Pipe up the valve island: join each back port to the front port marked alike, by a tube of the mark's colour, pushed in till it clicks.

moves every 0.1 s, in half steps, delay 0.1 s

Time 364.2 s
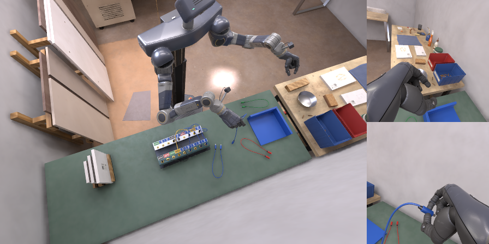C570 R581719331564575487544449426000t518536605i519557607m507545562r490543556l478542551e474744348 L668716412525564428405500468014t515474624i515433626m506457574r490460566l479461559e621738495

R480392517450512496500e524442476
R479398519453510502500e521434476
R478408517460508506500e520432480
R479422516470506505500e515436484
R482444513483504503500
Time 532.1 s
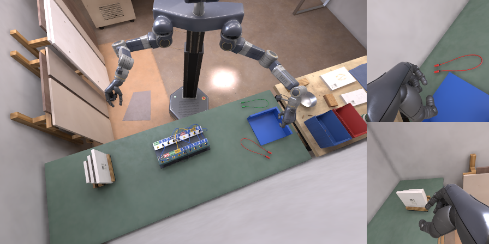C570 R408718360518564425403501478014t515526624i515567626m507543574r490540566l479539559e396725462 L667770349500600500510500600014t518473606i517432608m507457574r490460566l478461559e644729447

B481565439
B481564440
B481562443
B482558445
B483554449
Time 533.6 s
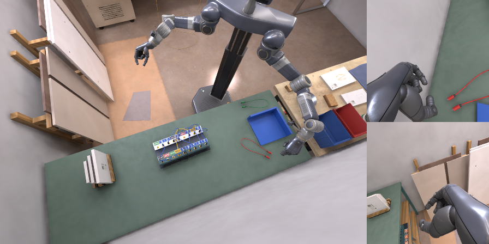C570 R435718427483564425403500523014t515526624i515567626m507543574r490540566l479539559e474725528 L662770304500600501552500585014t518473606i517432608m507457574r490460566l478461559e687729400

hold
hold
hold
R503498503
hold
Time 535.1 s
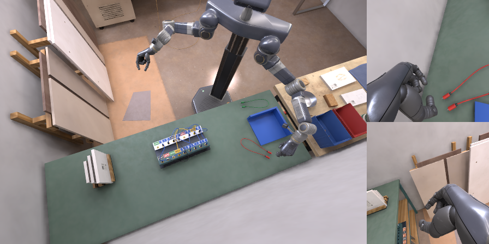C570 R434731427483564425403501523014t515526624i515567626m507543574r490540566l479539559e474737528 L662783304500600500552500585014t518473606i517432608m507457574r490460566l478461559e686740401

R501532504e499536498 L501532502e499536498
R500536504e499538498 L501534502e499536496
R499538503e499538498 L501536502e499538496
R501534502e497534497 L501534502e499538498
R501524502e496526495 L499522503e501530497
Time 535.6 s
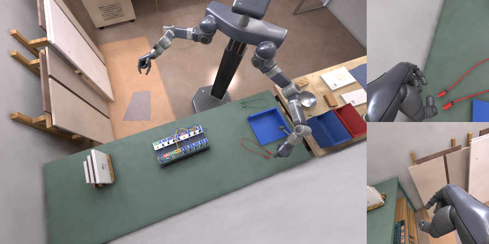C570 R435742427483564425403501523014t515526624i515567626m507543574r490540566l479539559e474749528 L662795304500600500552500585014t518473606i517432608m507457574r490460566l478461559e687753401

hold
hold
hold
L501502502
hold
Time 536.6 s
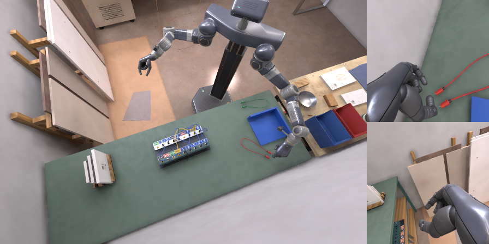C570 R434744428483564425403501523014t515526624i515567626m507543574r490540566l479539559e474751528 L664799304500600500552500585014t518473606i517432608m507457574r490460566l478461559e687756401

L522560511500498500500
L518556508498496501500
L511540506
L504524505
L501510502499500498500
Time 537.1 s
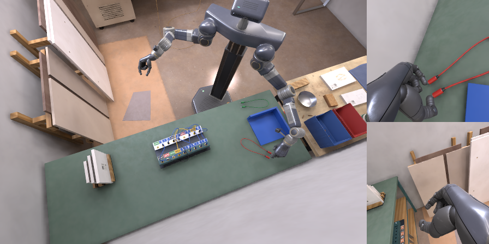C570 R435744427483564425403501523014t515526624i515567626m507543574r490540566l479539559e474751528 L668812306499600500550500587014t518473606i517432608m507457574r490460566l478461559e686763404

hold
L499498503
hold
hold
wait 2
L500496500
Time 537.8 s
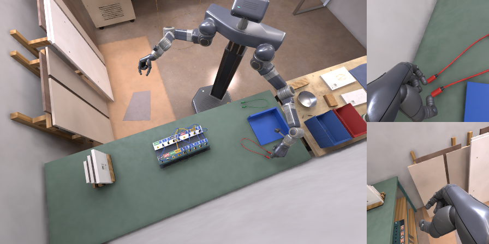C570 R434744428483564425403501523014t515526624i515567626m507543574r490540566l479539559e474751528 L668813306500600500550500587014t518473606i517432608m507457574r490460566l478461559e686764405

hold
hold
L501500502500498500500
L503500501500492500500
L503502503500486500500e507498506
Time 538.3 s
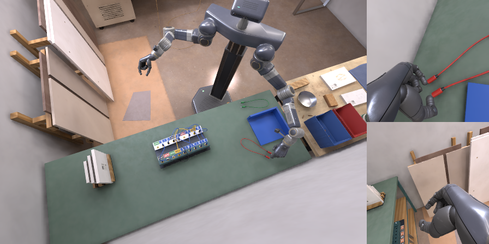C570 R434744427483564425403501523014t515526624i515567626m507543574r490540566l479539559e474751528 L668813306500600500548500588014t518473606i517432608m507457574r490460566l478461559e686764405

L506504504500476500500
L508506503500468500500
L508506503500466500500
L507506501500468500500
L507510501500470500500e505500507
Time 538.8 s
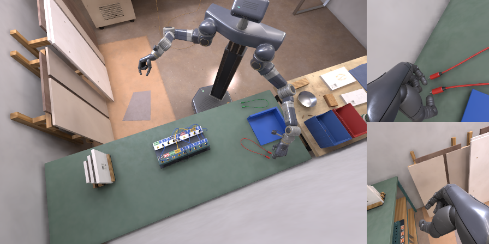C570 R435744428483564425403501523014t515526624i515567626m507543574r490540566l479539559e474751528 L670815306500600500525500597014t518473606i517432608m507457574r490460566l478461559e688765408

L505514502500474500500e503498503
L505522502500484500500
L501530504500494500500
L497524503
L493514503
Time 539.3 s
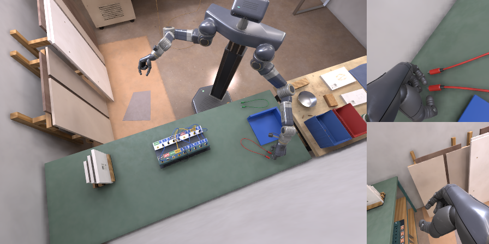C570 R434744428483564425403501523014t515526624i515567626m507543574r490540566l479539559e474751528 L671821306500600500509500600014t518473606i517432608m507457574r490460566l478461559e688766409

L492506501
L492500501
hold
hold
hold
L496502501500516500500t500495500i501505500
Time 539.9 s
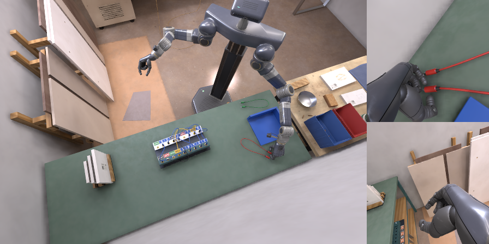C570 R434744428483564425403501523014t515526624i515567626m507543574r490540566l479539559e474751528 L669822306500600500509500600014t518473606i517432608m507457574r490460566l478461559e687767409

L492506501500532500500
L494504502500538500500i501505500
L497504503500538500500i500505500
L499502503500538500500t500499500
L500502504501536502500t500499500i500504501
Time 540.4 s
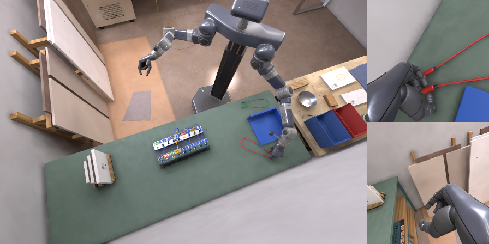C570 R434744428483564425403501523014t515526624i515567626m507543574r490540566l479539559e474751528 L668823306500600500538500593005t518468606i518439607m507457574r490460566l478461559e685768406

L500502504501522502500t500497500i501504500
L501502502500508500500t500497500i501504500
Lt500499500i500500501
Lt501495497i501505497m500500499r500500499l501500499
Lt501489494i502511494m500500497r500500497l501500497
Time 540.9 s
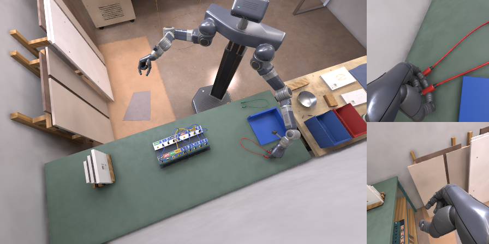C570 R434744428483564425403501523014t515526624i515567626m507543574r490540566l479539559e474751528 L668823306499600500550501586002t518467607i519442608m507457574r490460566l478461559e684767404

Lt502484491i503515491
Lm500500497r500500497
L500500504t502485492i502515492m500500497r500500497l501499497
L501488504503498501500m500500497
L501470504503494503500m500500497r500500497e510482498
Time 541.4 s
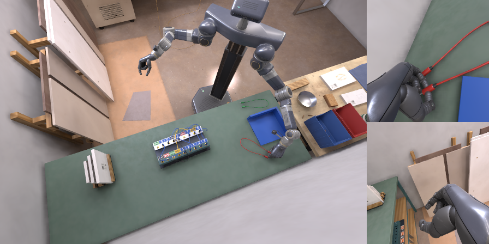C570 R434744428483564425403501523014t515526624i515567626m507543574r490540566l479539559e474751528 L668823306500600500550500586000t518465605i519443607m507457569r490460562l479461555e684767404

L501438502503490507500m500500497r500500497l500500498e516472498
L503410501505488513500e516464498
L503390501507484519500t502485492m500500497r500499497l500500498e517454493
L501378502507480523500e517452493
L501372502506480526500e515452494
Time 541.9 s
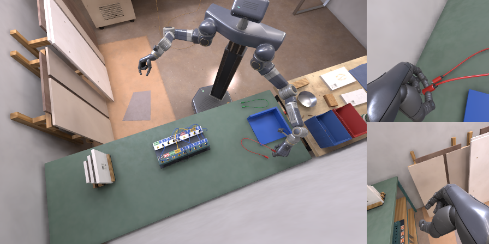C570 R435744428483564425403501523014t515526624i515567626m507543574r490540566l479539559e474751528 L668805306490599504541501591000t518465605i519443607m507457566r490460558l479460553e688759404

L500372504505482528500m500499498r500499499l500499499e512452493
L500374504503484529500e509456496
L500374504501486530500e507456497
L498374505495488530500m500499500r499499499l500499500e507464497
L496374506490490530500e507470501
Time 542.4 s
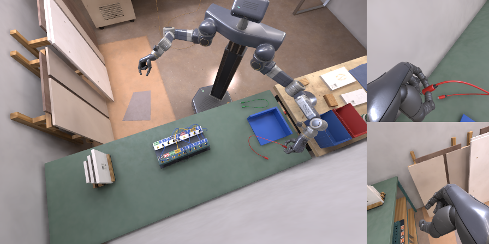C570 R435744427483564425403501523014t515526624i515567626m507543574r490540566l479539559e474751528 L667769307463593504525506597000t518465606i519443607m507456563r490458557l479459551e692747403

L494376507488492529500e506474504
L492376507483494528500e507476506
L489376509478496526500e506486509
L487378512473498524500e506492509
L482378514468498522500e506496510
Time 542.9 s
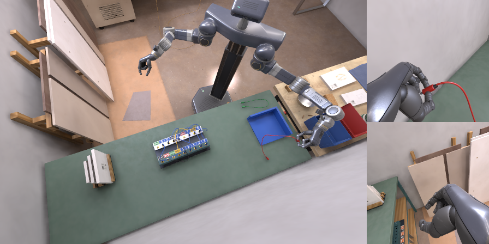C570 R435744427483564425403501523014t515526624i515567626m507543574r490540566l479539559e474751528 L664734307440579488514525596000t517465606i519443607m507455563r490458556l478458551e694740405

L476378516462498518500e505500507
L472382522458500515500e502508506
L466386527455500512500e501510504
L454390531451498507500e500512500
L446398537449498501500e497516497
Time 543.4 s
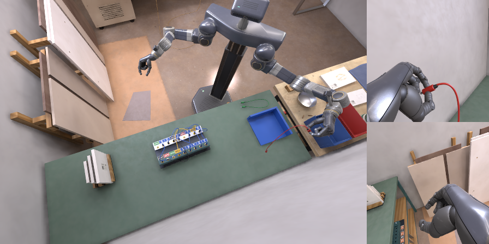C570 R435744428483564425403501523014t515526624i515567626m507543574r490540566l479539559e474751528 L656700311430560462507559580000t517465606i519443608m507455563r490458556l478458551e695740407

L437412543447498496500e493522494
L428424546445498492500e490526491
L418438553449496490500e493516494
L411452557457496489500
L407466563470496490500
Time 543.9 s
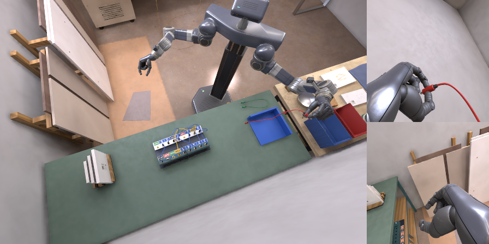C570 R434744427483564425403501523014t515526624i515567626m507543574r490540566l479539559e474751527 L638676322433537435509590542000t517465606i519443608m507455563r490458556l478458551e694744406

L401478566483498494500
L396490568490500497500e509464507
L394500569e497464493
L394508569500502500500t504485492i503515490r500499500e479480470
L394512569e460490449
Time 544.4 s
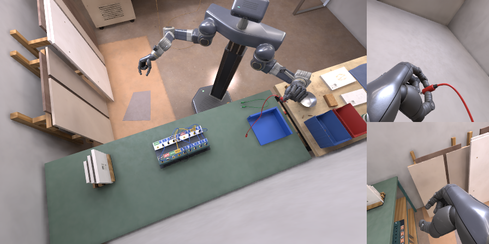C570 R434744428483564425403501523014t515526624i515567626m507543574r490540566l479539559e474751528 L607671341436530429514595527000t517465606i519443608m507455563r490458556l478458551e693737404

L395518566500500500500e445490438
Re499502496 L400520566e437488435
L410520560e435482440
L426518551e440478453
L448514538
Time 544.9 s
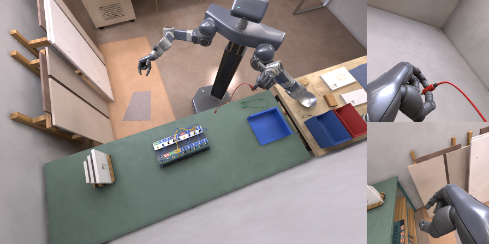C570 R434744427483564425403501523014t515526624i515567626m507543574r490540566l479539559e474751527 L581676357436530429514595527001t519465606i519444607m507455563r490457556l478458551e680734391

L470508523
L489502511
L500500504
hold
hold
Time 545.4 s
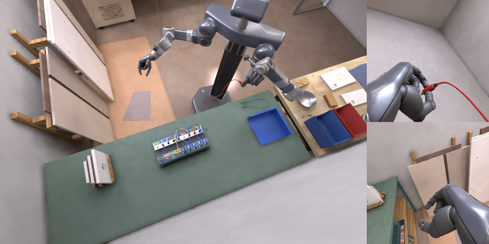C570 R434744428483564425403501523014t515526624i515567626m507543574r490540566l479539559e474751527 L573679362436530429514595527001t519465606i519444607m507455563r490457556l478458551e673732386

hold
hold
L504500500
L506500500
L504500500
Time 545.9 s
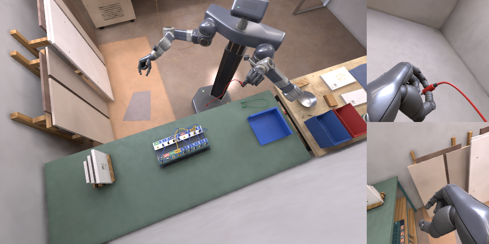C570 R434744428483564425403501523014t515526624i515567626m507543574r490540566l479539559e474751527 L573679362436530429515595527001t519465606i519444607m507455563r490457556l478458551e673732386

hold
hold
hold
hold
hold
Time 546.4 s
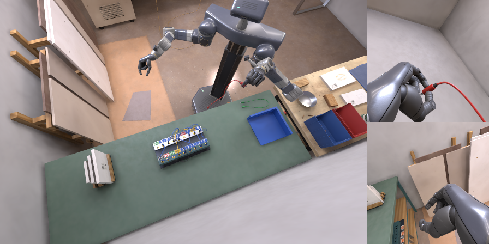C570 R434744428483564425403501523014t515526624i515567626m507543574r490540566l479539559e474751527 L573679362436530429515595527001t519465606i519444607m507455563r490457556l478458551e673732386

hold
hold
hold
hold
hold
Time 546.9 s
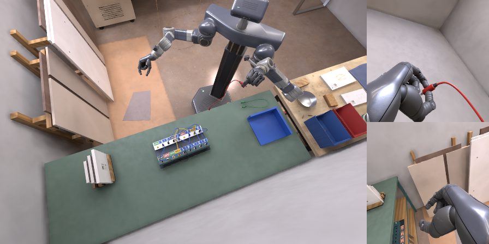C570 R434744428483564425403501523014t515526624i515567626m507543574r490540566l479539559e474751527 L573679362436530429515595527001t519465606i519444607m507455563r490457556l478458551e673732386

Lt501485493
B501497503
B505490512
B510480524
B515470535
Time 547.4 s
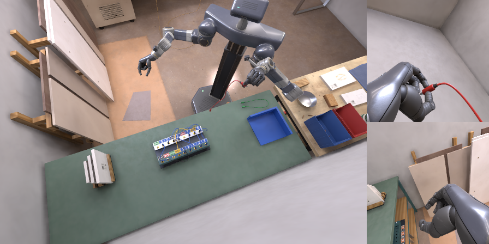C570 R434743425484564425402500521014t515526624i515567626m507543574r490540566l479539559e471751526 L574679362437530428514595527001t518465606i519444607m507455563r490457556l478458551e673732387

B519461545
B523454554
B526449560
B528446565
B530444568
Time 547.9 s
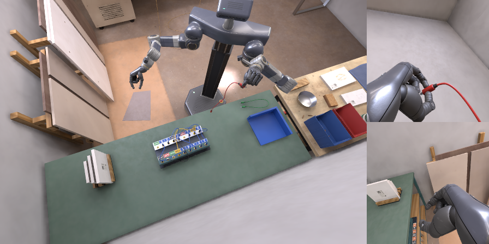C570 R423744397498564423400501503014t515526624i515567626m507543574r490540566l479539559e443751502 L573679360452530418509595529001t518465606i519444607m507455563r490457556l478458551e666732403

B530443569
B529444567
B528447563
B525452557
B521458550
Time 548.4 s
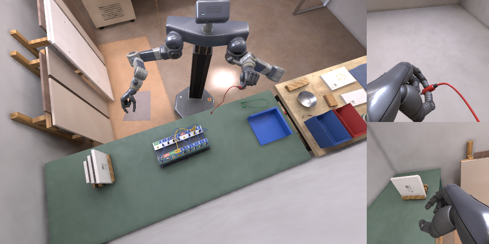C570 R419744354518564426403501477014t515526624i515567626m507543574r490540566l479539559e410751461 L572679357474530408501595531001t518465606i519444607m507455563r490457556l478458551e652732423

B517466542
B513474531
B509482520
hold
hold
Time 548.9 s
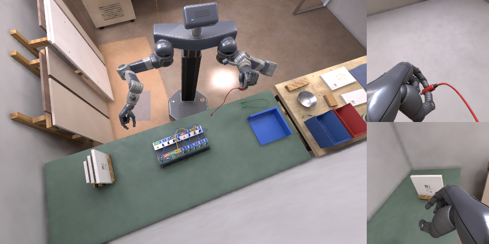C570 R422744330529564429407501463014t515526624i515567626m507543574r490540566l479539559e397751434 L574679356488530405497595530001t518465606i519444607m507455563r490457556l478458551e642732432

hold
hold
hold
hold
hold
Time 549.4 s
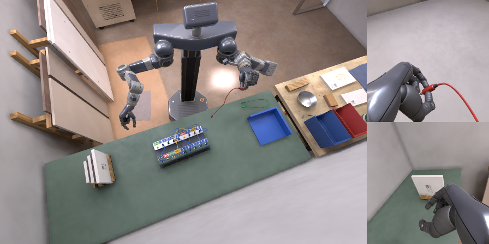C570 R423743331528564429407500463014t515526624i515567626m507543574r490540566l479539559e398751435 L574679356488530405496595530001t518465606i519444607m507455563r490457556l478458551e642732432

hold
hold
hold
hold
hold
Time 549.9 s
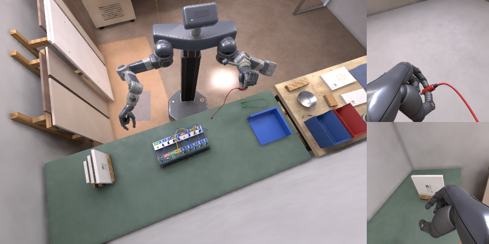C570 R422743331528564429407500463014t515526624i515567626m507543574r490540566l479539559e398751435 L574679356488530405497595530001t518465606i519444607m507455563r490457556l478458551e642732432

hold
hold
hold
hold
hold
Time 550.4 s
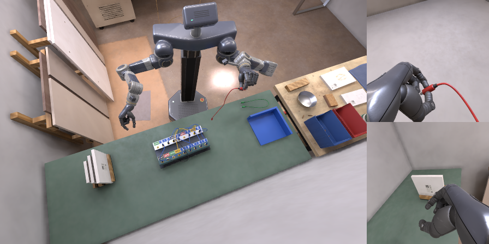C570 R422743331528564429407500463014t515526624i515567626m507543574r490540566l479539559e398751435 L574679356488530405497595530001t518465606i519444607m507455563r490457556l478458551e642732432

hold
hold
hold
hold
hold
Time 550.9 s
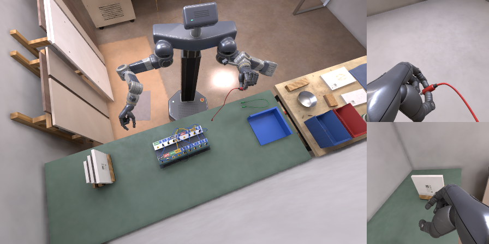C570 R422743331528564429407500463014t515526624i515567626m507543574r490540566l479539559e398751435 L574679356488530405497595530001t518465606i519444607m507455563r490457556l478458551e642732432

hold
hold
hold
hold
hold
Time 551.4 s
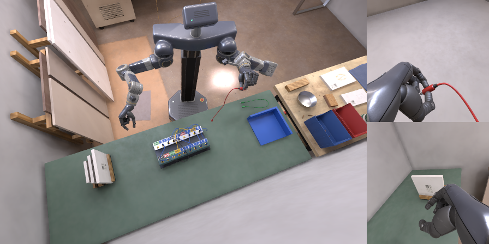C570 R422743331528564429407500463014t515526624i515567626m507543574r490540566l479539559e398751435 L574679356488530405497595530001t518465606i519444607m507455563r490457556l478458551e642732432

hold
hold
hold
hold
hold
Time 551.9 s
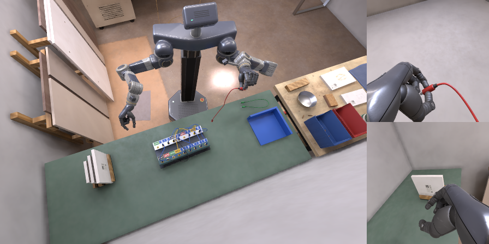C570 R422743331528564429407500463014t515526624i515567626m507543574r490540566l479539559e398751435 L574679356488530405497595530001t518465606i519444607m507455563r490457556l478458551e642732432

hold
hold
hold
hold
hold
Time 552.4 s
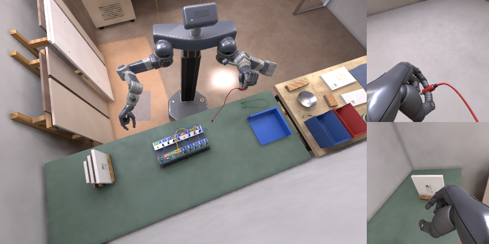C570 R422743331528564429407500463014t515526624i515567626m507543574r490540566l479539559e398751435 L574679356488530405497595530001t518465606i519444607m507455563r490457556l478458551e642732432

hold
hold
R509502504
R527502508502498500500
R557502513503492505500
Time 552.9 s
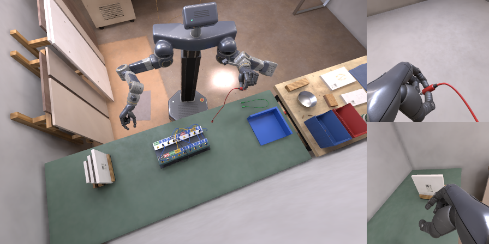C570 R424744331529565429407501463014t515526624i515567626m507543574r490540566l479539559e398751435 L574679356488530405497595530001t518465606i519444607m507455563r490457556l478458551e642732432

R582502518505484507500e503484478
R601506523508478510500e505474468
R613506525510472512500e512470456
R617508526511470515500e516470446
R617510526511468515500e524466440
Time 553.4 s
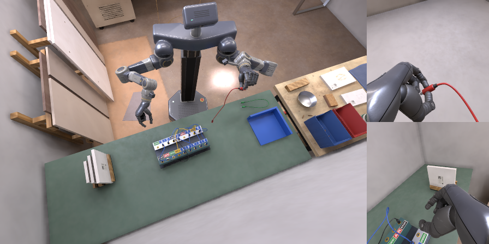C570 R451745338535572440416495446014t515526624i515567626m507543574r490540566l479539559e399747427 L574679356488530405497595530001t518465606i519444607m507455563r490457556l478458551e642732432

R619512527511466515500e529464437
R619512527511468515500e539462429
R619514527511468515500e548464425
R619518527511468515500e556466422
R617522526511468515500e566474425
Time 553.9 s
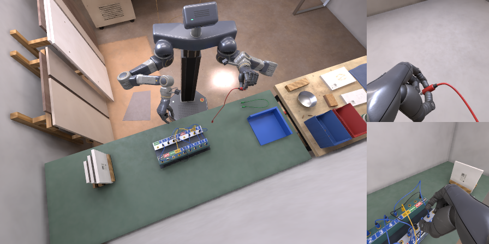C570 R488749347538584461440490420014t515526624i515567626m507543574r490540566l479539559e412735404 L574679356488530405497595530001t518465606i519444607m507455563r490457556l478458551e642732432

R618524524511468515500e576476427
R616528524511468515500e583480433
R615534526511466515500e589486440
R613540527511466515500e589490448
R609546525511468515500e590498455
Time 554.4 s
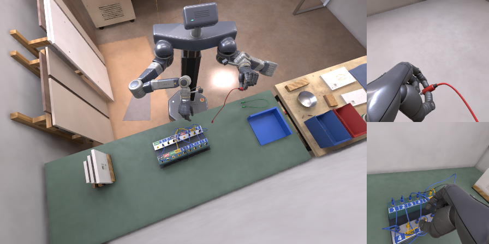C570 R518757354535592480466492406014t515526624i515567626m507543574r490540566l479539559e430731389 L574679356488530405497595530001t518465606i519444607m507455563r490457556l478458551e642732432

R601558523511470515500e588510462
R590572520510472512500e580518473
R570576516508476510500e562526481
R551572511506482508500e543526489
R527556508503490503500
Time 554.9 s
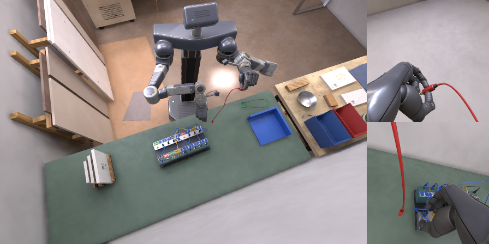C570 R543776360525597497492499400014t515526624i515567626m507543574r490540566l479539559e452734380 L574679356488530405496595530001t518465606i519444607m507455563r490457556l478458551e642732431

R511534505500496500500
R502516502
hold
R498498502500500500500
hold
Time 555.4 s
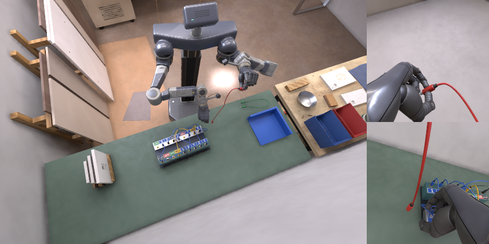C570 R545783360524597499496500400014t515526624i515567626m507543574r490540566l479539559e455738380 L574679356488530405497595530001t518465606i519444607m507455563r490457556l478458551e642732431

R500500500
R505504497501500494500
R512506492502500490500
R519506490501500488500
R525506491501500488500
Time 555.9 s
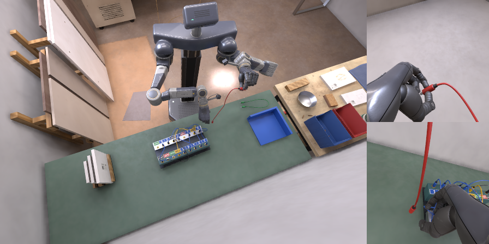C570 R548783359529596500496501400014t515526624i515567626m507543574r490540566l479539559e455739380 L574679356488530405497595530001t518465606i519444607m507455563r490457556l478458551e642732431

R524504493502500492500 Lt503485493i503515490
R521500499
R516498502
R510498502
R502498500
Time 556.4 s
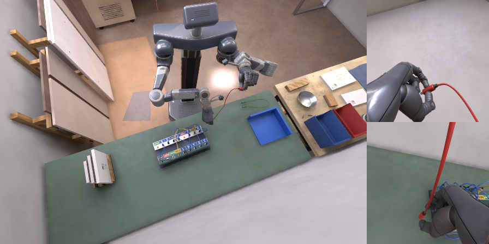C570 R555784358533594501496502400014t515526624i515567626m507543574r490540566l479539559e460742379 L574679356488530405497595530001t518465606i520444607m507455563r490457556l478458551e642732431

hold
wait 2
Rt500504500i500495500
R500500502i500494500
Rt500504500i500494500
Rt500504500i500494500
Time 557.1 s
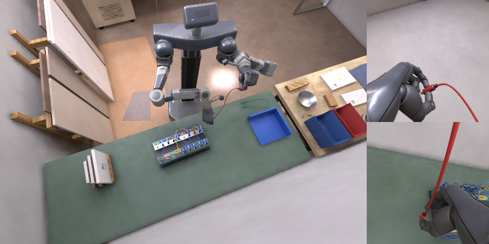C570 R555784358533594501496502400009t515529624i515563626m507543574r490540566l479539559e460742379 L574679356488530405497595530001t518465606i520444607m507455563r490457556l478458551e642732431

Rt500504500i501494500
Ri501495500
Rt500504500
Rt500504500
Rt500504500
